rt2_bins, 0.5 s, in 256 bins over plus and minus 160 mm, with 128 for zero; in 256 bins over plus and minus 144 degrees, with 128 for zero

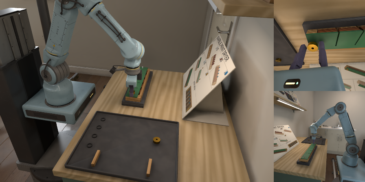R 480 -59 69, 0 0 -100, -14 99 0, 37. Base. Camera 655 -872 575, -16 84 -53, 98 20 2

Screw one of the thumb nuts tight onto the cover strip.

0 118 119 128 128 128 178 124 128 128 128
